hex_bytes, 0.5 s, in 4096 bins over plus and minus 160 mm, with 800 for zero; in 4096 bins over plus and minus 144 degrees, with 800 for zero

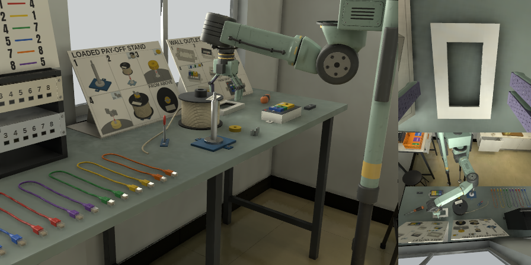R 108 410 1730, 0 100 0, 81 0 -58, 111. Base. Camera 464, 0 31 95, 100 -1 0

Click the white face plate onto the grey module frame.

80D80190F800800800126800800800
